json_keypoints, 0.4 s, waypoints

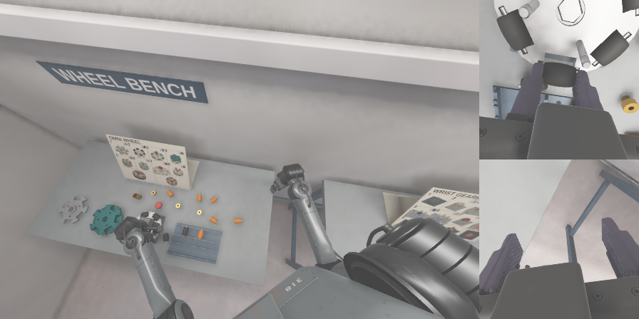R 300 -330 982, 0 0 -100, -3 -100 0, 94. L 441 334 930, 0 0 -100, 77 -64 0, 37. Base. Camera 212 -30 1809, 36 -21 -91, -50 -87 0
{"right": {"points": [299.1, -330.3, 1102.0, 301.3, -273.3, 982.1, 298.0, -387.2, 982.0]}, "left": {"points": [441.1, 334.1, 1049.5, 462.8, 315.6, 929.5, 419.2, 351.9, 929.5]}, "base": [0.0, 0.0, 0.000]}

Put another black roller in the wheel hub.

{"left": {"points": [440.8, 333.7, 1033.0, 457.4, 319.4, 913.0, 423.8, 347.4, 913.0]}, "base": [0.0, -0.1, 0.000]}
